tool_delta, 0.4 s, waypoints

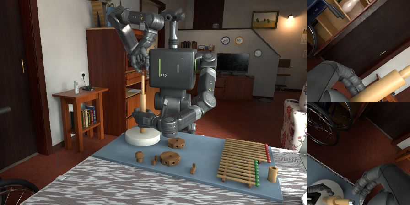R -52 103 1057, 23 97 -11, -88 26 39, 25, tips 15 27 125, 23 67 125, 6 67 125, -10 40 66, -22 39 60. L -50 308 1050, -8 0 100, 100 0 8, 27, tips 15 -26 124, 23 -67 125, 6 -67 125, -10 -42 56, -22 -42 51. Base. Camera 476, 0 24 97, 100 -1 0

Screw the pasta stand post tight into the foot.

R500500500500500500499t500500500i500500500r500500500l500499499 L500500500500500500515t500507500i500491500m500492500r500503505l501502507 B500500500
